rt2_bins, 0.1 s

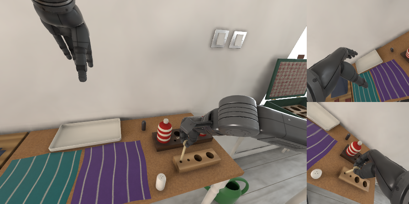R 429 -265 142, 1 1 -100, 100 -6 1, 1, tips 15 39 125, 23 56 125, 7 54 126, -10 41 57, -21 41 52. L 536 24 384, 0 0 -100, -100 0 0, 96, tips 15 12 123, 21 -106 124, 4 -106 125, -13 -107 122, -28 -104 102. Base. Head -19 19. Camera 187 -33 480, 80 -31 -51, -32 -94 7

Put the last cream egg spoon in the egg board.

0 131 127 133 127 128 125 255 128 128 128 128 128 128 128 128 128 128 128 128 128 128 128 128 128 128 128 128 128 0 128 128 128 128 128 128 128 128 128 128 128 128 128 128 128 128 128 128 128 128
